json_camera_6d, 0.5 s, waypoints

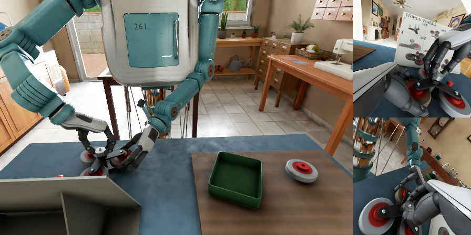R -232 97 572, 1 88 48, 98 -10 18, 23, tips 16 28 124, 23 67 125, 6 66 125. L -172 131 614, -79 60 9, -25 -47 85, 73, tips 15 1 125, 24 -86 126, 6 -88 125. Base. Camera 437, -1 -88 -48
{"right": {"position": [-0.232, 0.097, 0.572], "rotation": [-0.204, -0.469, 0.859, 0.979, -0.104, 0.176], "gripper": 0.023, "thumb": [0.016, 0.028, 0.124], "index": [0.023, 0.067, 0.125], "middle": [0.006, 0.066, 0.125]}, "left": {"position": [-0.172, 0.131, 0.614], "rotation": [-0.557, -0.646, -0.522, -0.255, -0.465, 0.848], "gripper": 0.073, "thumb": [0.015, 0.001, 0.125], "index": [0.024, -0.086, 0.126], "middle": [0.006, -0.088, 0.125]}, "base": [0.000, 0.000, 0.000]}

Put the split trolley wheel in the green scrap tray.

{"right": {"position": [-0.231, 0.095, 0.570], "rotation": [-0.892, -0.207, 0.402, 0.452, -0.433, 0.780], "gripper": 0.008, "thumb": [0.016, 0.042, 0.120], "index": [0.022, 0.059, 0.123], "middle": [0.006, 0.057, 0.122]}, "left": {"position": [-0.171, 0.131, 0.614], "rotation": [-0.556, -0.646, -0.522, -0.254, -0.466, 0.847], "gripper": 0.058, "thumb": [0.016, -0.026, 0.126], "index": [0.023, -0.073, 0.125], "middle": [0.006, -0.075, 0.124]}, "base": [0.000, 0.000, 0.000]}
